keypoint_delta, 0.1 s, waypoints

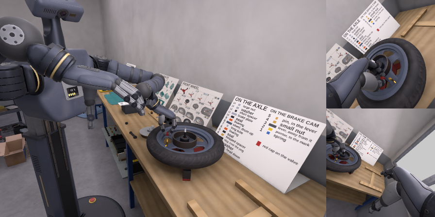R -108 156 382, 25 97 7, 93 -26 27, 96, tips 15 -11 124, 21 103 125, 4 105 126, -13 105 122, -28 103 103. L 25 377 728, 1 100 0, -99 1 -16, 4, tips 14 -38 124, 23 -58 125, 6 -56 125, -10 -42 58, -22 -41 53. Base. Camera 523, 1 34 94, 100 -2 0

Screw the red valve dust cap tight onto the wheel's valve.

R500501500500500499500499501t500500500i500502500m500501500r500501500l500500500 L499503494505500499496500498t500493498i500503499m500504498r500500500l501500501 B500500500
